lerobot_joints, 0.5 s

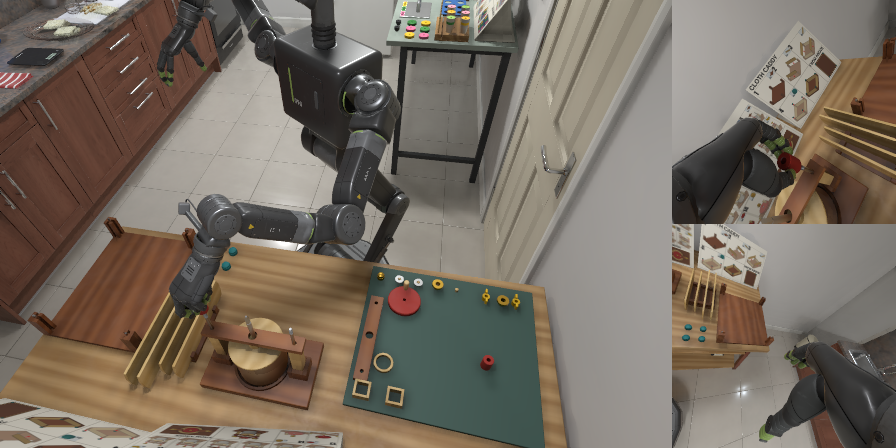R joints 40 115 -3 138 107 -72 44, 273 -318 437, 0 0 -100, 100 0 0, 96, tips 15 -12 123, 21 106 124, 4 106 125, -13 107 122, -28 104 102. L joints 58 26 -21 78 26 -91 20, 626 297 280, 0 0 -100, -99 -14 0, 17, tips 14 -29 124, 24 -62 125, 6 -61 125, -10 -43 56, -22 -42 51. Torso joints 373. Base. Camera 696 861 1042, -42 -52 -74, -74 67 -4
{"right_j1.pos": 40.3, "right_j2.pos": 114.6, "right_j3.pos": -3.4, "right_j4.pos": 138.5, "right_j5.pos": 107.0, "right_j6.pos": -71.9, "right_j7.pos": 44.3, "right_grip.pos": 100, "right_thumb_x.pos": 14.9, "right_thumb_y.pos": -12.0, "right_thumb_z.pos": 123.1, "right_index_x.pos": 21.1, "right_index_y.pos": 105.6, "right_index_z.pos": 124.2, "right_middle_x.pos": 4.0, "right_middle_y.pos": 106.3, "right_middle_z.pos": 125.3, "right_ring_x.pos": -12.5, "right_ring_y.pos": 106.7, "right_ring_z.pos": 121.6, "right_little_x.pos": -28.2, "right_little_y.pos": 104.4, "right_little_z.pos": 102.2, "left_j1.pos": 57.7, "left_j2.pos": 25.7, "left_j3.pos": -21.2, "left_j4.pos": 78.1, "left_j5.pos": 26.0, "left_j6.pos": -91.3, "left_j7.pos": 19.6, "left_grip.pos": 18, "left_thumb_x.pos": 14.0, "left_thumb_y.pos": -29.4, "left_thumb_z.pos": 123.9, "left_index_x.pos": 24.0, "left_index_y.pos": -62.0, "left_index_z.pos": 125.5, "left_middle_x.pos": 5.5, "left_middle_y.pos": -61.2, "left_middle_z.pos": 124.8, "left_ring_x.pos": -10.1, "left_ring_y.pos": -42.6, "left_ring_z.pos": 55.9, "left_little_x.pos": -21.8, "left_little_y.pos": -41.6, "left_little_z.pos": 51.0, "t1.pos": 372.6, "forward.pos": 0.0, "left.pos": 0.0, "turn_left.pos": 0.0}

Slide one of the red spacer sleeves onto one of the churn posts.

{"right_j1.pos": 40.4, "right_j2.pos": 114.6, "right_j3.pos": -3.4, "right_j4.pos": 138.5, "right_j5.pos": 107.0, "right_j6.pos": -71.9, "right_j7.pos": 44.3, "right_grip.pos": 100, "right_thumb_x.pos": 14.9, "right_thumb_y.pos": -12.0, "right_thumb_z.pos": 123.1, "right_index_x.pos": 21.1, "right_index_y.pos": 105.6, "right_index_z.pos": 124.3, "right_middle_x.pos": 3.9, "right_middle_y.pos": 106.3, "right_middle_z.pos": 125.3, "right_ring_x.pos": -12.6, "right_ring_y.pos": 106.7, "right_ring_z.pos": 121.6, "right_little_x.pos": -28.2, "right_little_y.pos": 104.3, "right_little_z.pos": 102.2, "left_j1.pos": 55.7, "left_j2.pos": 26.0, "left_j3.pos": -20.3, "left_j4.pos": 78.8, "left_j5.pos": 26.4, "left_j6.pos": -89.4, "left_j7.pos": 19.9, "left_grip.pos": 3, "left_thumb_x.pos": 15.7, "left_thumb_y.pos": -42.5, "left_thumb_z.pos": 120.0, "left_index_x.pos": 22.5, "left_index_y.pos": -53.4, "left_index_z.pos": 122.7, "left_middle_x.pos": 5.5, "left_middle_y.pos": -56.6, "left_middle_z.pos": 123.0, "left_ring_x.pos": -10.7, "left_ring_y.pos": -42.1, "left_ring_z.pos": 56.4, "left_little_x.pos": -21.3, "left_little_y.pos": -41.4, "left_little_z.pos": 51.5, "t1.pos": 372.6, "forward.pos": -0.1, "left.pos": 0.1, "turn_left.pos": 0.0}
